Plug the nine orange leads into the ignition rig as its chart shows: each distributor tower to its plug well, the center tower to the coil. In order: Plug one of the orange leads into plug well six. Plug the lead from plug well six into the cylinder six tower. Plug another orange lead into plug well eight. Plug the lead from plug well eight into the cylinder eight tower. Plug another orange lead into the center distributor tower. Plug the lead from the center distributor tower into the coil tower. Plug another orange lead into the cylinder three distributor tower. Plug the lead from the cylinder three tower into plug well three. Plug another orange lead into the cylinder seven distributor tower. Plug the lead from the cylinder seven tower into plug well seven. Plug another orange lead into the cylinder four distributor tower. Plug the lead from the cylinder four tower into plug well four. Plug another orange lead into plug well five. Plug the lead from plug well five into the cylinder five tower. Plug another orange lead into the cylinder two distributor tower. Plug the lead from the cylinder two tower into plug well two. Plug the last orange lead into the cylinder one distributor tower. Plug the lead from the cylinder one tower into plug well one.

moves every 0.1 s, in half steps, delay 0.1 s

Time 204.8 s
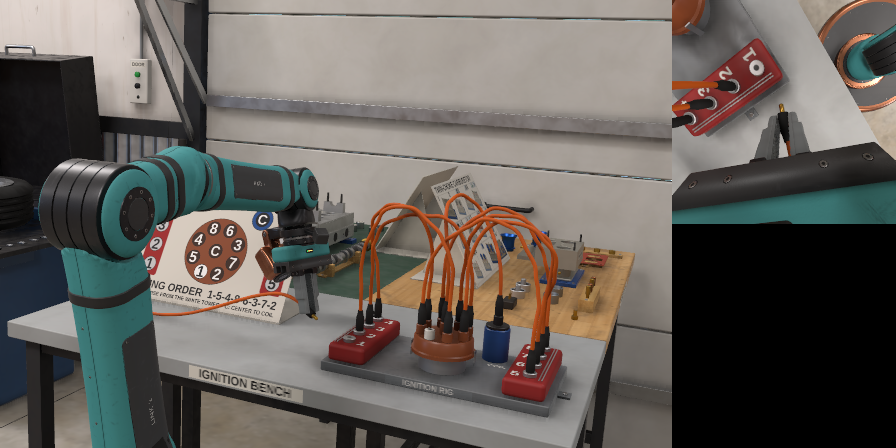C511 R491610608512598487424501436013

R522440426549560528500
R531446430550558523500
R538452434549556519500
R546458440548556515500
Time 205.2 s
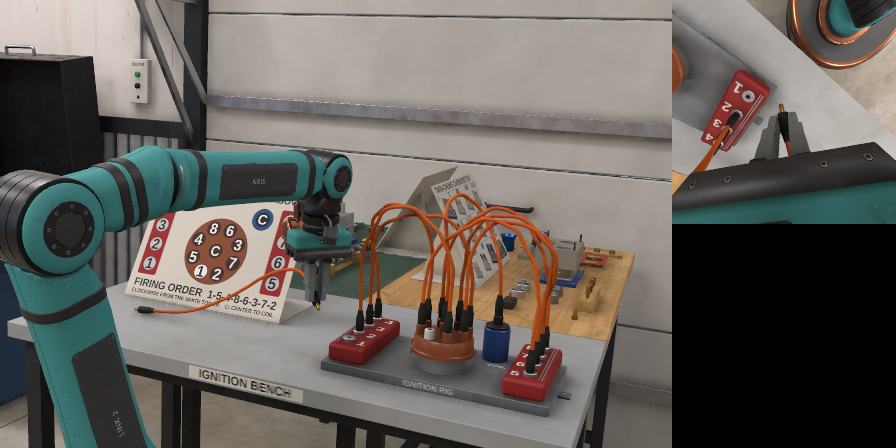C511 R494601596496599512407500463013

R558464444550558509500
R571470451550560505500
R588476458553564502500
R604486467553566498500
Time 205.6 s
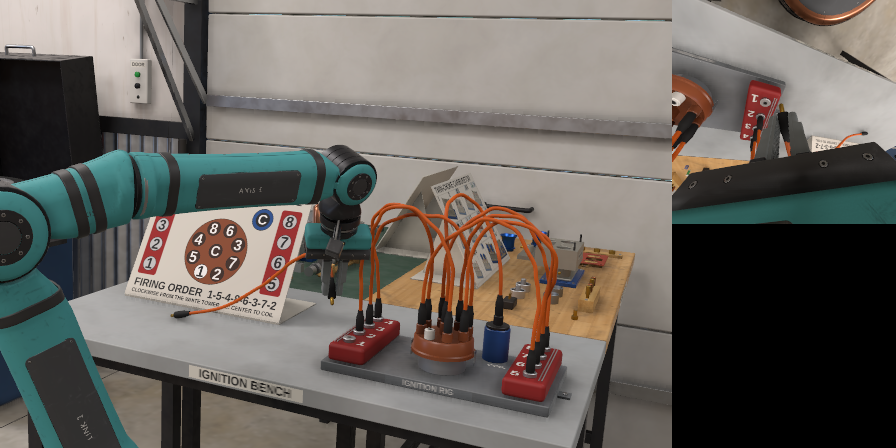C511 R503596588497592539400500493013

R619496479552568491500
R630508490551570487500
R637518500550570482500
R639526503545566481500
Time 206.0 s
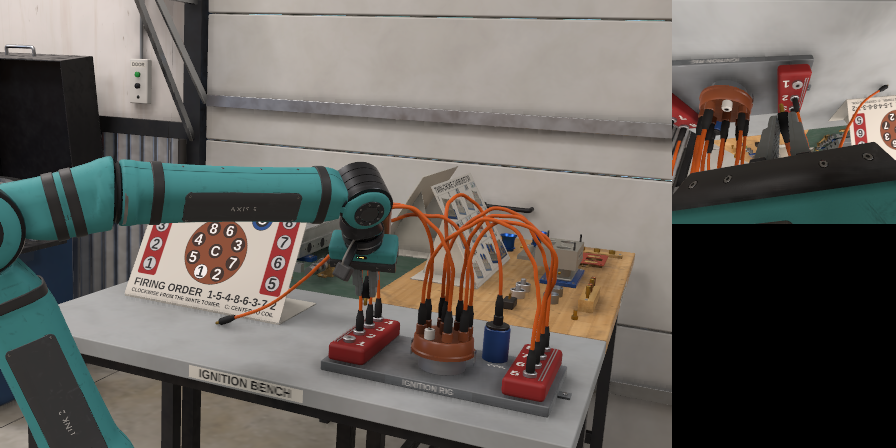C511 R521595585517578560404500528013

R630534508540560480500
R611536510531550482500
R583534510523538483500
R555528508514526489500
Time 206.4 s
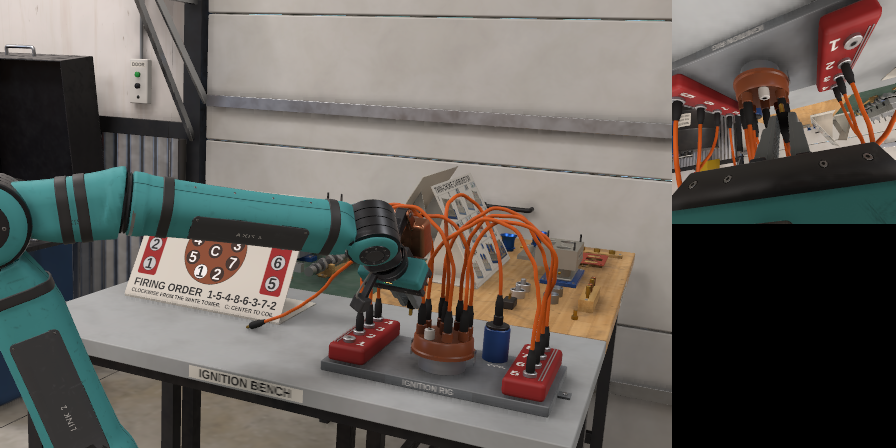C511 R540600587543562565417499556013

R531516505
hold
hold
hold
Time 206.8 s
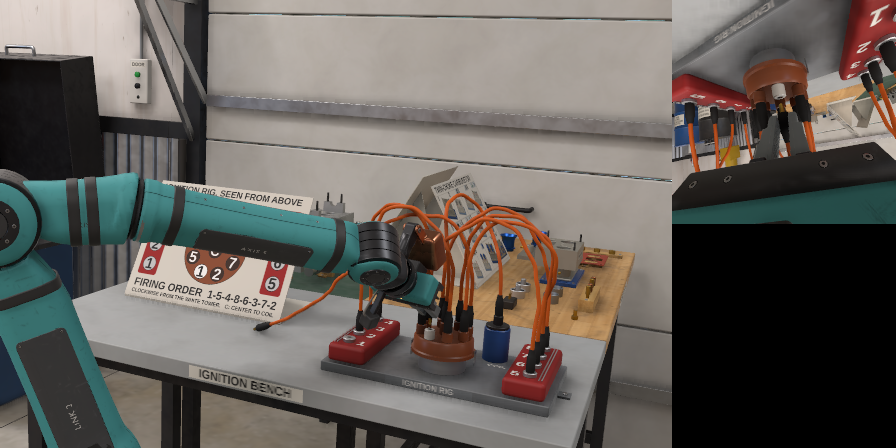C511 R546603588551557564422500562013

R500500500
hold
hold
hold
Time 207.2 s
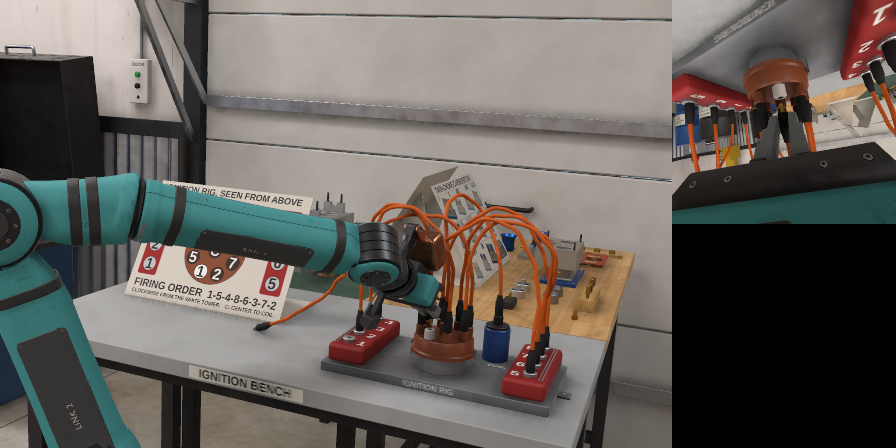C511 R546603588551557564422500563013

hold
hold
hold
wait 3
R499502498
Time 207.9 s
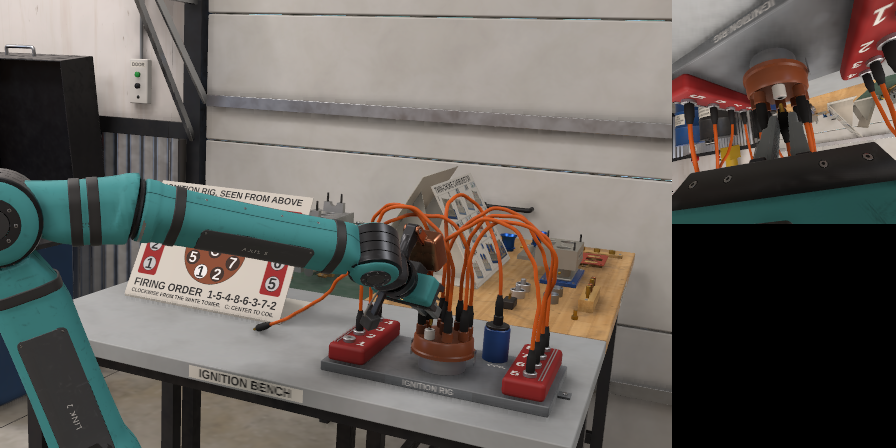C511 R546603588551557564422500562013

R499508498502500499500
R499514498
R499520498
R499524498
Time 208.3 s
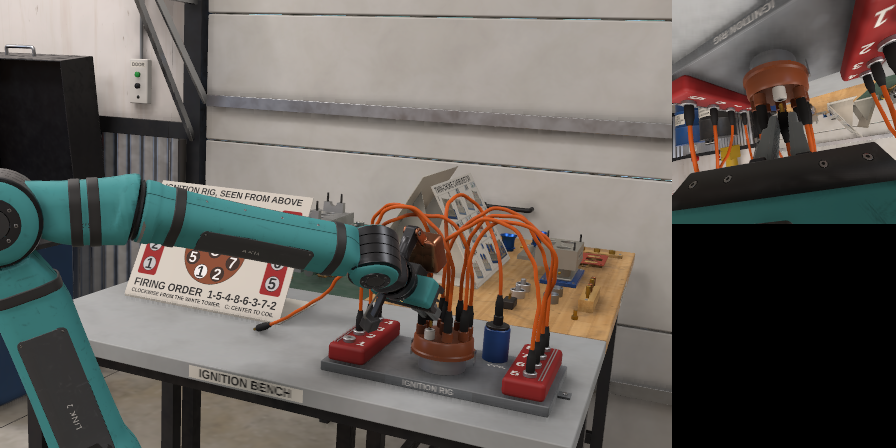C511 R546605588551557564422500562013

R499526498
R502526499
R502526499
R502522499
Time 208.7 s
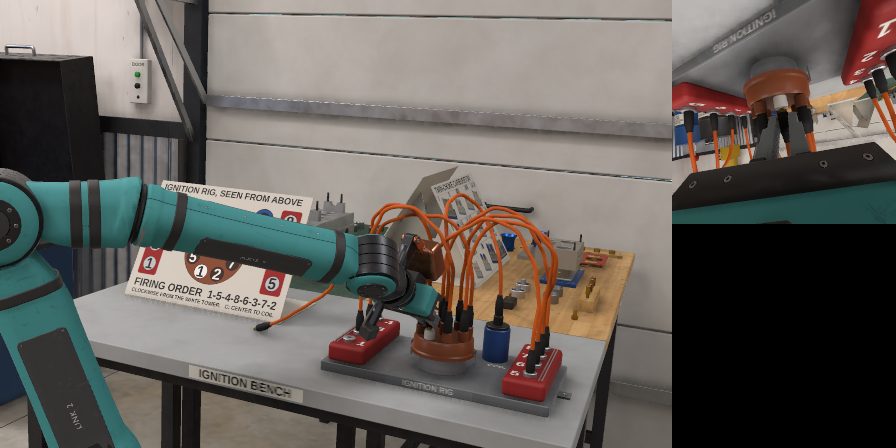C511 R546608588552556565422500562013

R502520499
hold
hold
R502506499497500503508
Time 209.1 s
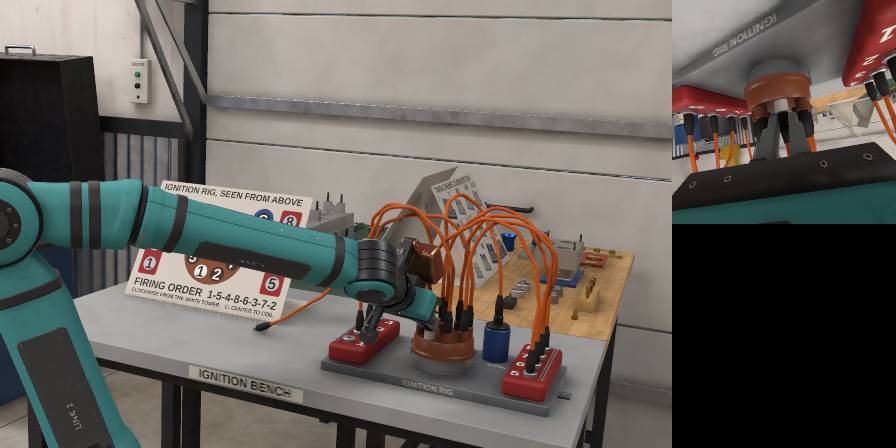C511 R546609588552555565422500562013

R502500499497500503510
R500498500
R498490497
R490486490498500501500
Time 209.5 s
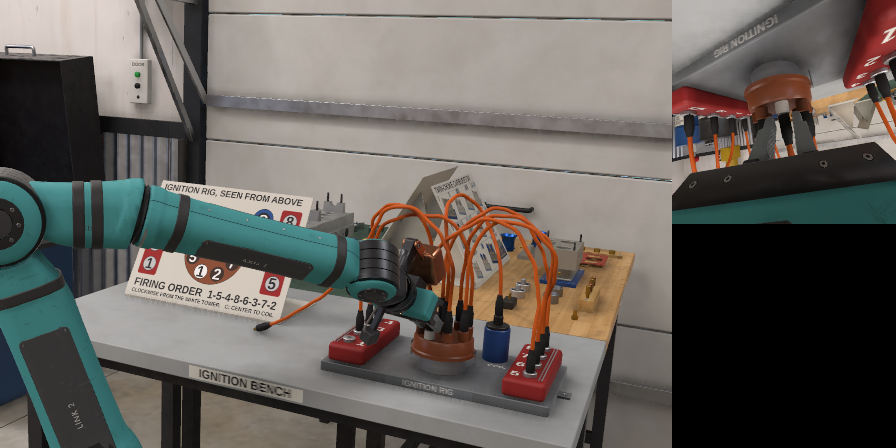C511 R546609588551557564422500562023

R479478483497502503500
R459466474494504505500
R439454469489508509500
R418444472483510514500
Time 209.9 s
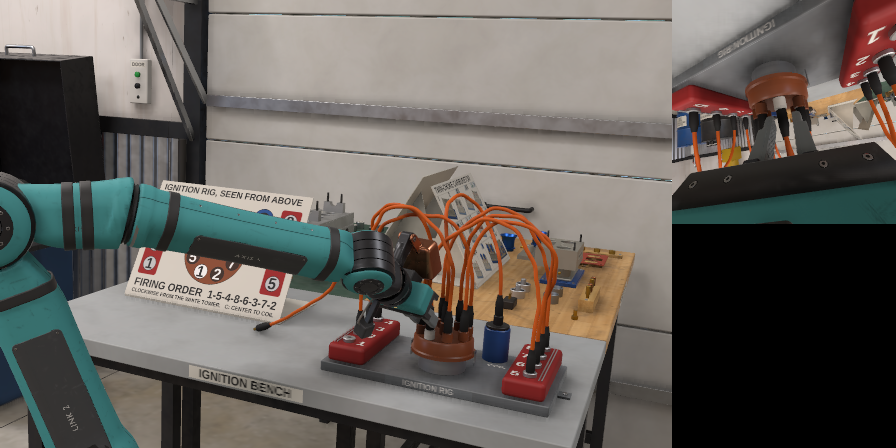C511 R541605585551560562423500564023

R404440478477514519506
R394444490474518525500
R394448500471524528500
R396454511472526531500
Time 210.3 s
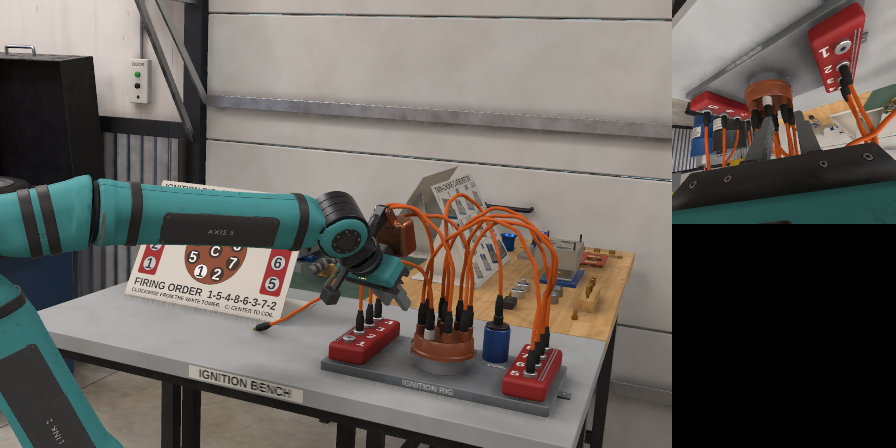C511 R526597583548572550428500570029

R401458518471530531500
R407464530474532530500
R412472539476534530500
R417476548480536530500
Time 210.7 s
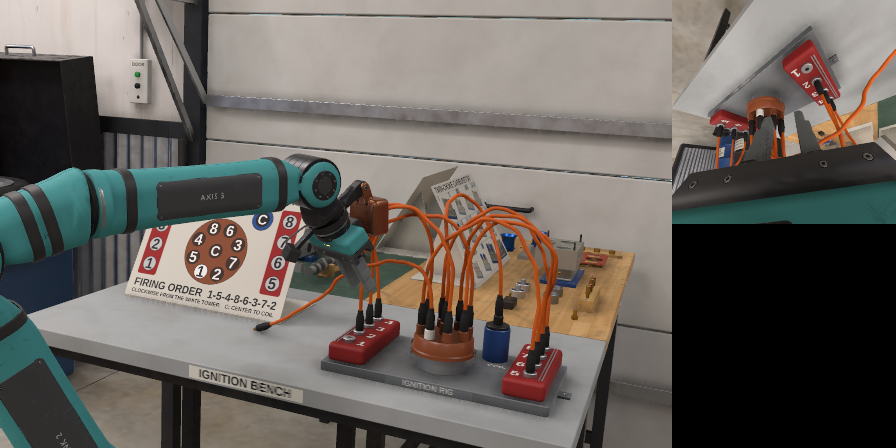C511 R511591587542585531440500580029

R415482561481542533500
R414486575482548534500
R414494591485556537500
R414502602487564538500
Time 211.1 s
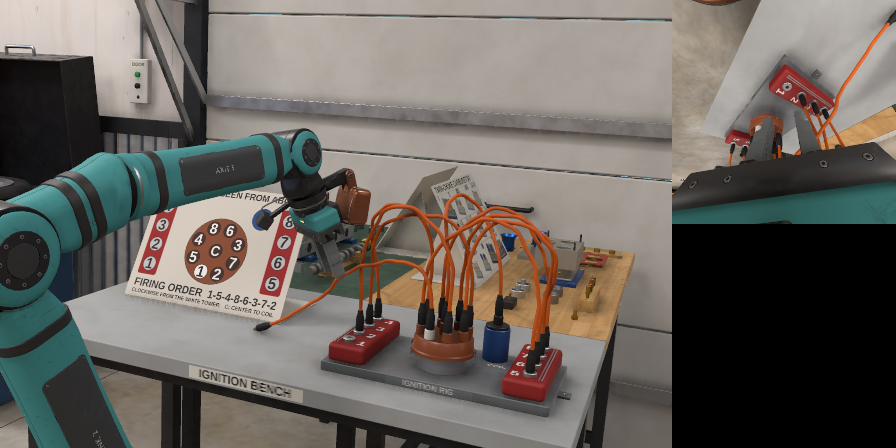C511 R498589597533593514461500592029

R416514612490570539500
R418524619494574538500
R420538624498576536500
R423548628500576532500
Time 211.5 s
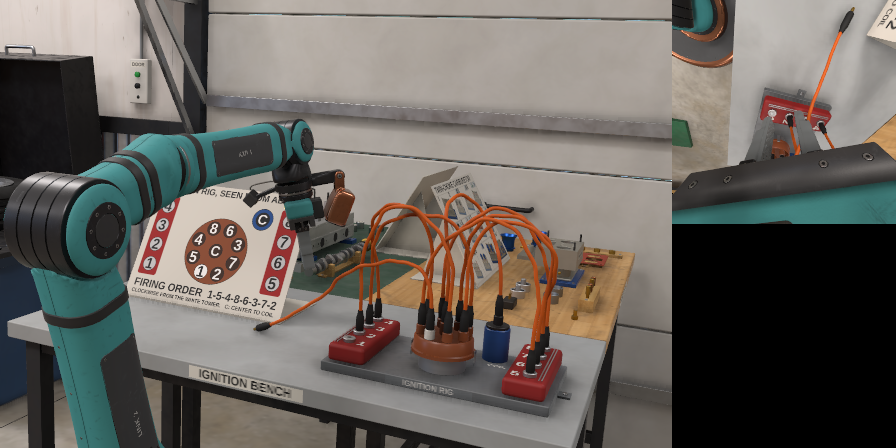C511 R486591614518598501498499600029

R424562629504576532500
R427570627507574530500
R432578617509568525500
R442578602509560522500
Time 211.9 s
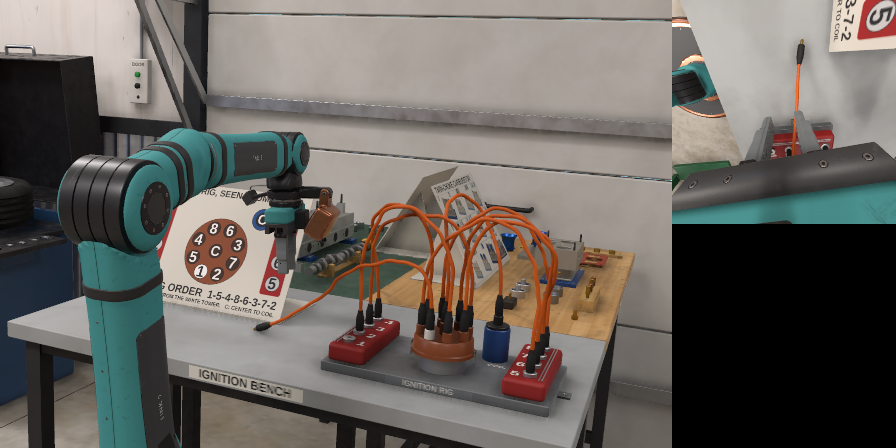C511 R476601633503600499537499593029

R456568578507546517500
R468554553506532513500
R481536532
hold
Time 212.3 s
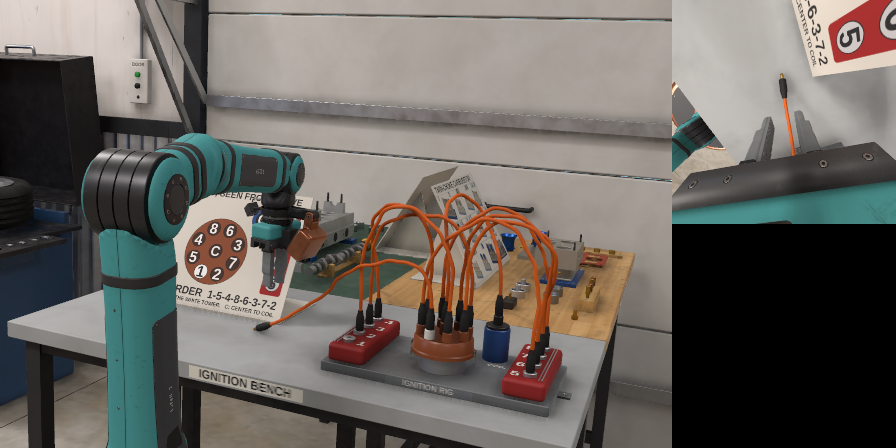C511 R470610644496600502555500583029

R496508505502504503500
R498502501501502502500
hold
hold
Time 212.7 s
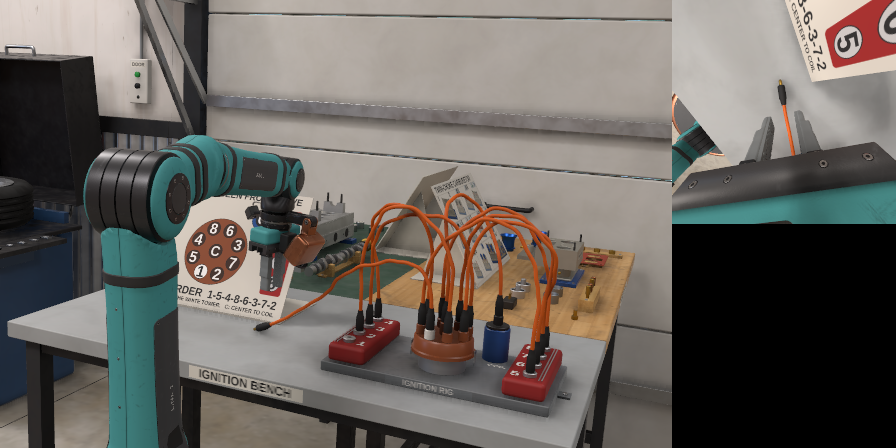C511 R469611644495600503557500582029

R496512501501502502494
R492530503502504503500
R487562506505506507500
R482588510507508507500
R480600510507508507500
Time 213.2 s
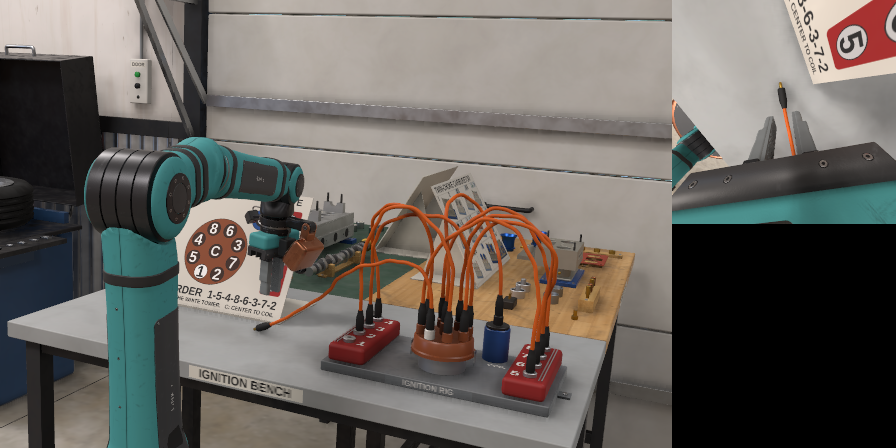C511 R468617645494600504558500581023

R481598509506508505500
R485576506
R491554502
R496530501501500502500
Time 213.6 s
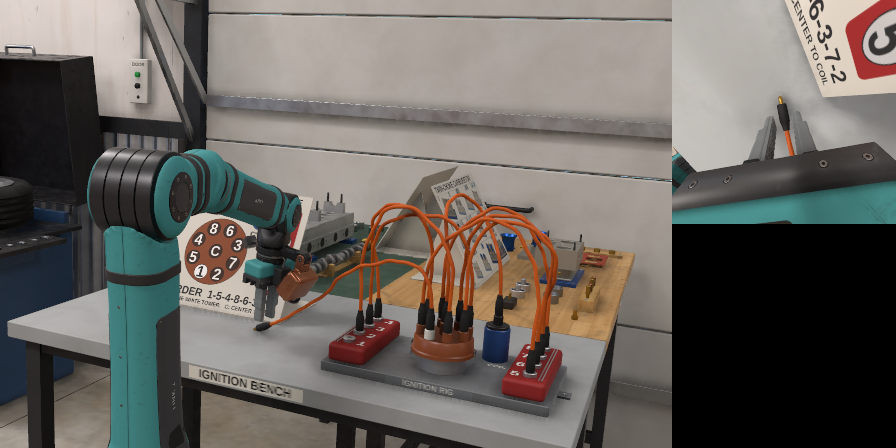C511 R466631647491599507562500579023

hold
hold
hold
hold
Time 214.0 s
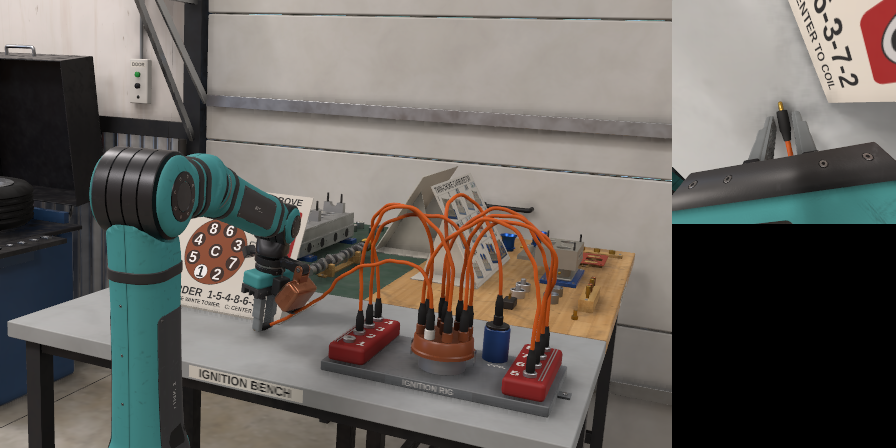C511 R465634647490599508561500579023

R499498498500500500476
hold
hold
hold
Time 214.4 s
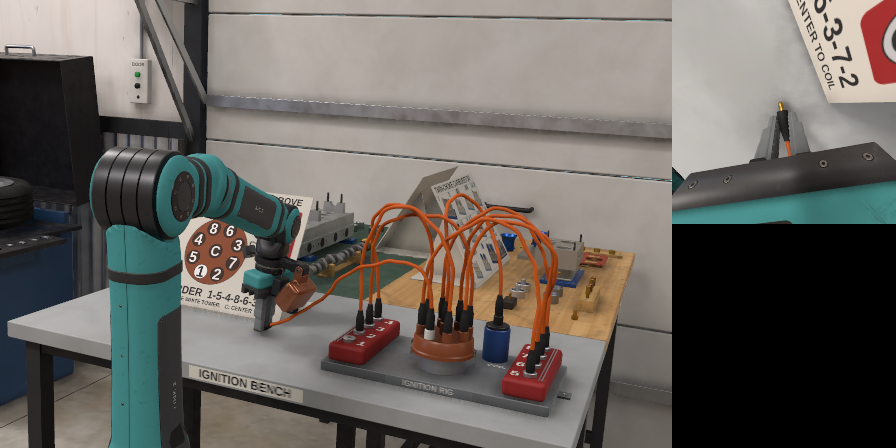C511 R465634647490599508561500579014

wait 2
R502484493499498498500
R506468488496496495500
R518444474492486486500
R528422458486478478500
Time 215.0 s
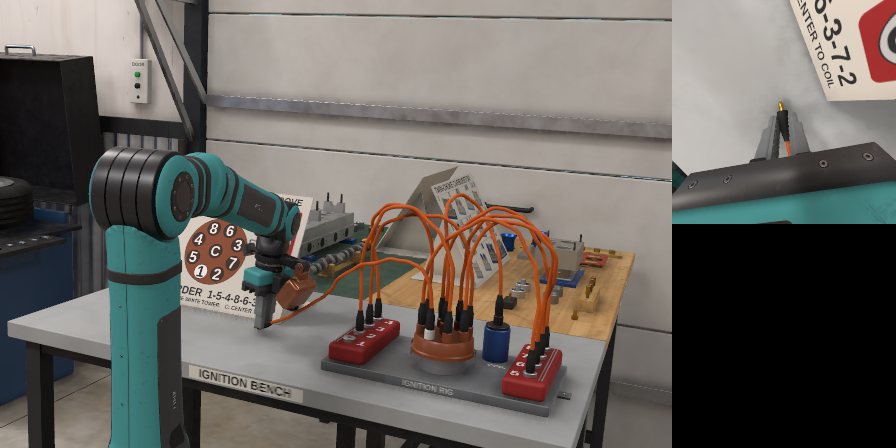C511 R466631646492600506560500580013

R544408435481464467500
R558402418475454457500
R570408404473446446500
R579418398476442438500
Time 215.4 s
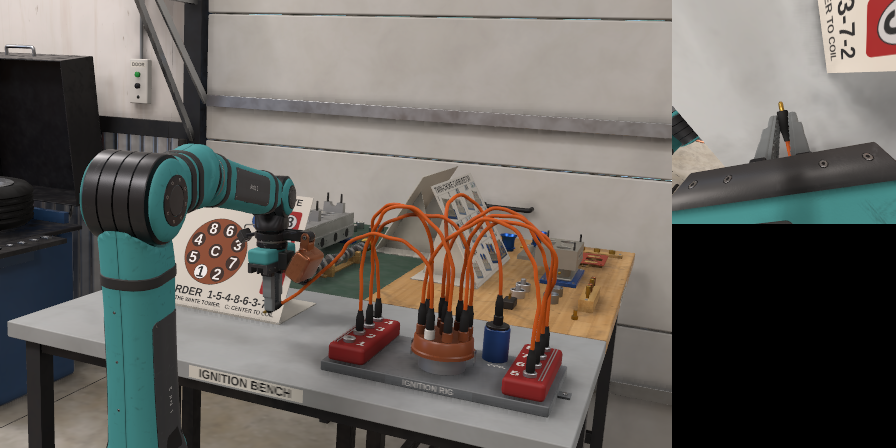C511 R474617635512599496541499591013

R586432393479440435500
R589444393484438431500
R591458394489438430500
R593468399497438427500
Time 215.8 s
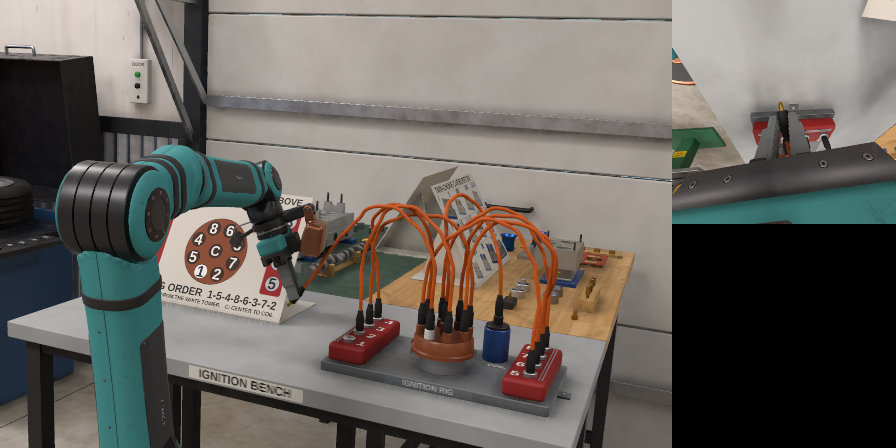C511 R487608620546589496510499599013

R597484406503440429500
R596498414507440432500
R590516427510446438500
R581528442511454447500
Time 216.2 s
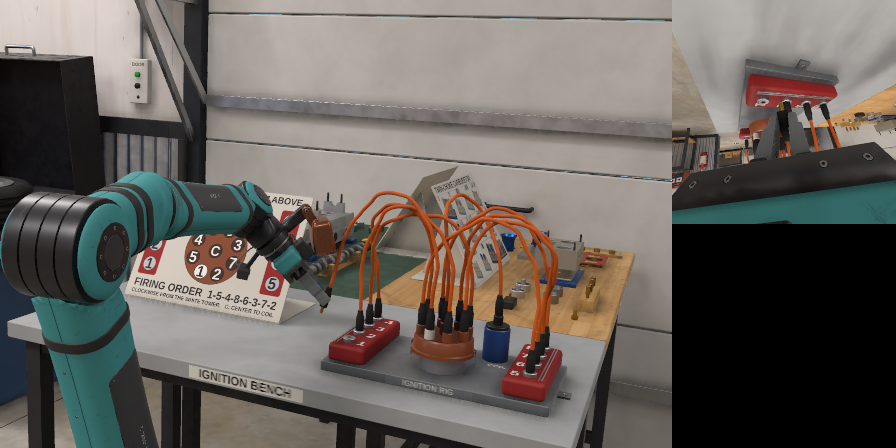C511 R502607606572568516479499598013

R560534460510466461500
R542534476507478475500
R523524487
R513514494502494494500
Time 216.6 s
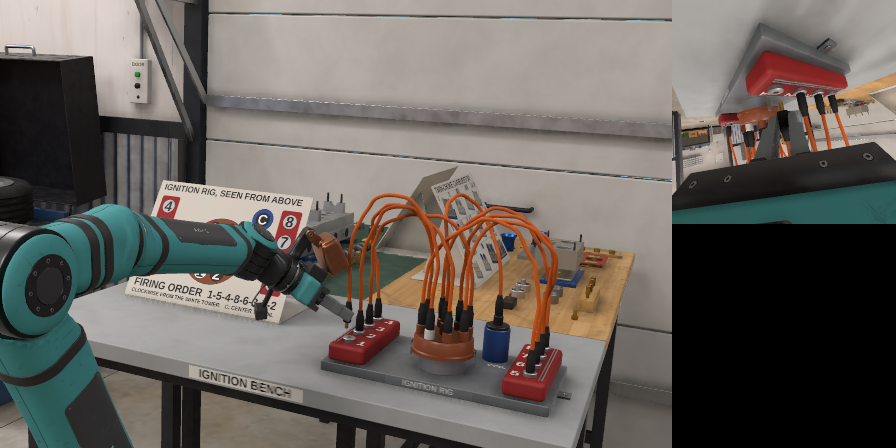C511 R510612601579554530465500594013

hold
hold
hold
hold
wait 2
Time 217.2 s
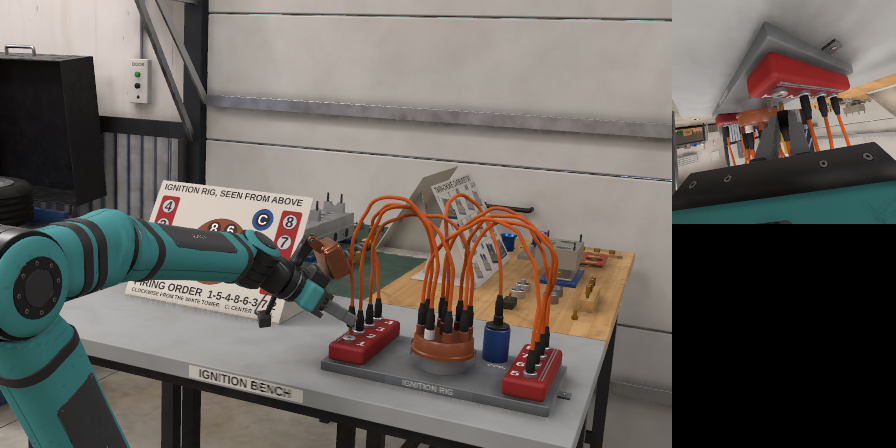C511 R511613601579553531464500593013

R499498502
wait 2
R500504500
R500510500
R500518500
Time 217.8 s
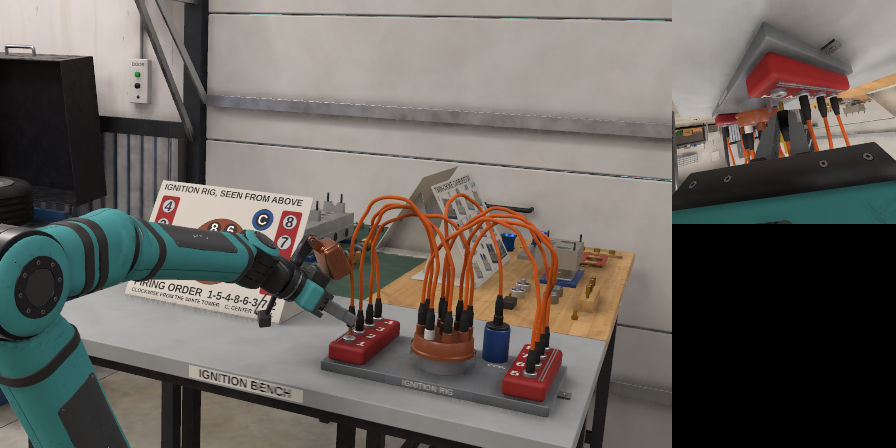C511 R511613601579553531464500593013

R500522500
R500526500
R498526499
R500528500
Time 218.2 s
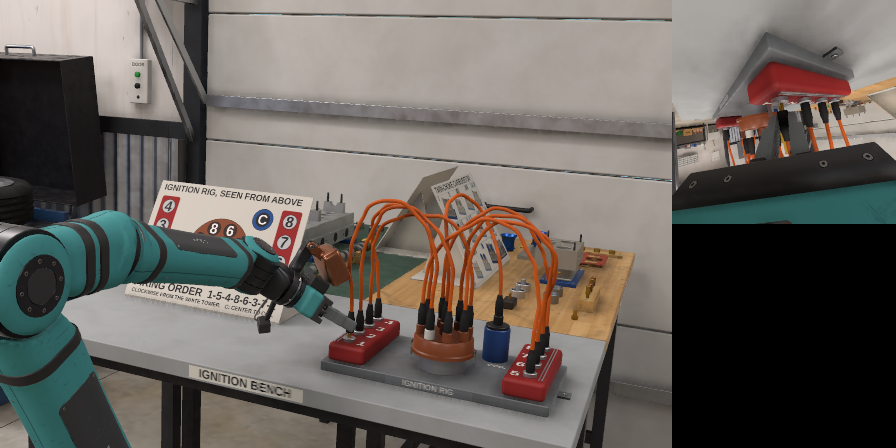C511 R511616601579553531464500593013

R500526500
hold
R502518501
hold
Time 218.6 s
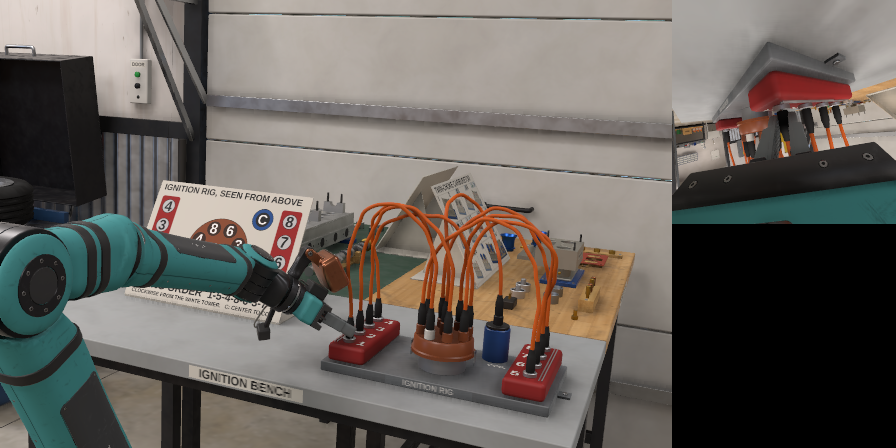C511 R510618601580551531464500593013

hold
R502508501499500504508
R502500501499500504510
hold
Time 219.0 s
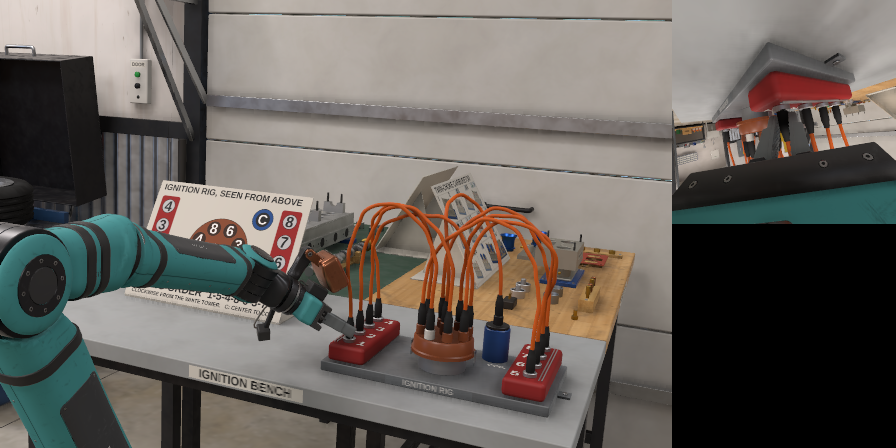C511 R511619601579552531463500593023

R498490499
R487486495
R471480491
R446464483501500498500
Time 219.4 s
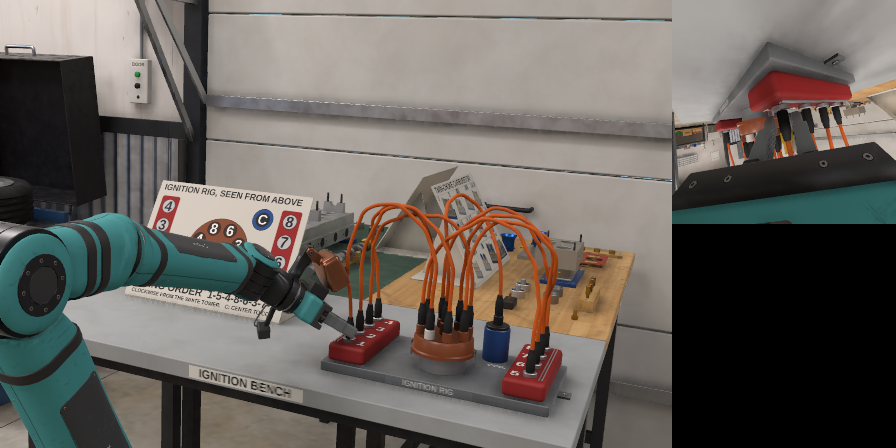C511 R509617601579553531464500593023

R423452478501500496500
R407442475502500494500
R403436473502500494500
R405434474503502493516
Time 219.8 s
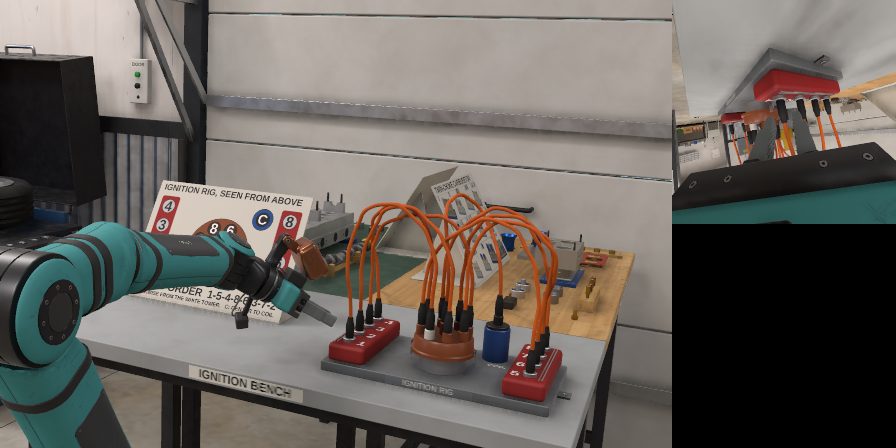C511 R497610598580550531464500593023

R410424472503500493500
R417414470504500491500
R441412471504500491500
R469420475503500493500
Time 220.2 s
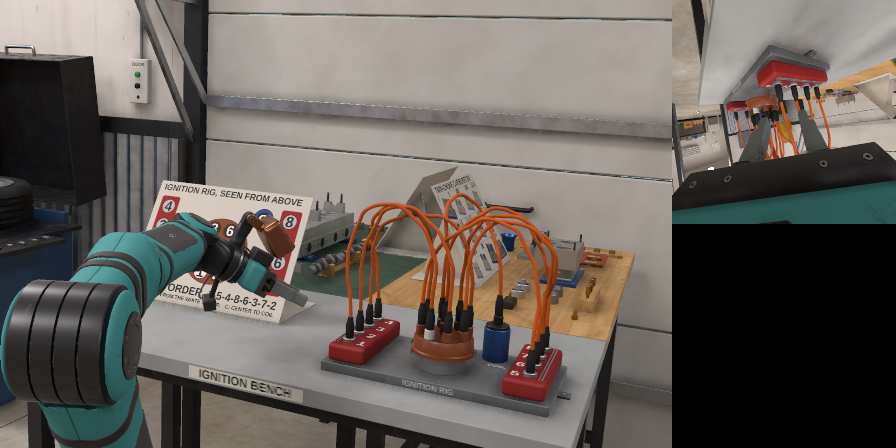C511 R484598593583546532464500593039

R498442484
R515464495
R517482500501500498500
hold
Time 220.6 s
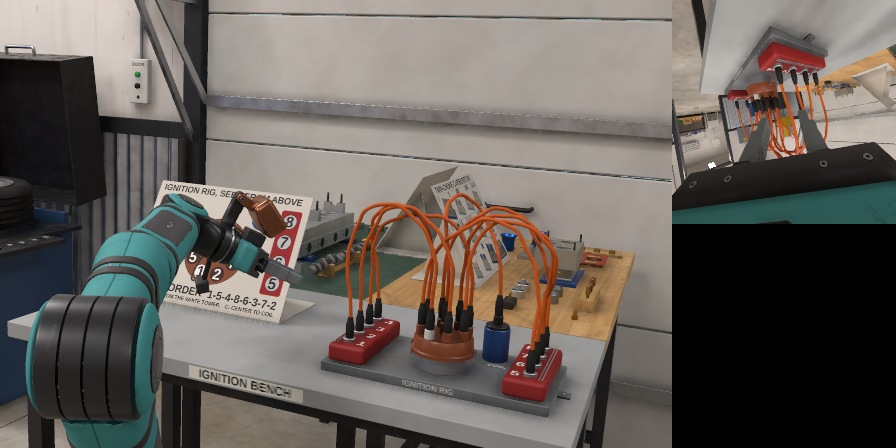C511 R485591591584544533464500593039

hold
hold
R500498500
hold
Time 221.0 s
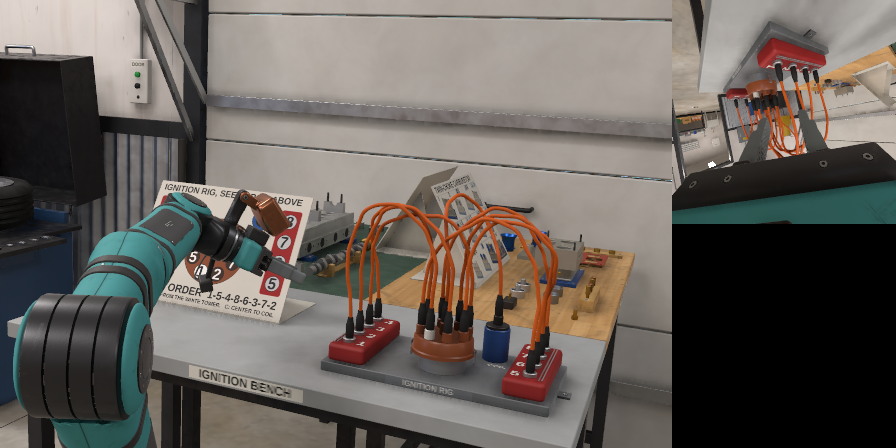C511 R485590591584544533464500593039

hold
hold
hold
hold
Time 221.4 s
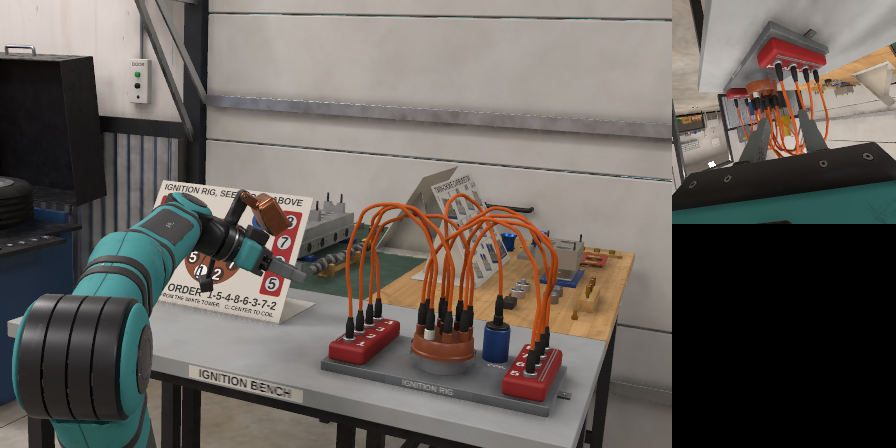C511 R485590591584544533464500593039

hold
hold
hold
hold
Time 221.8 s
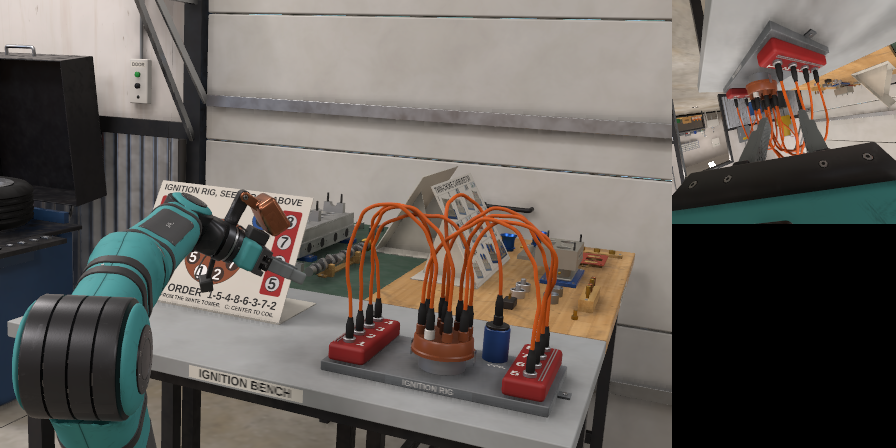C511 R485590591584544533464500593039

done
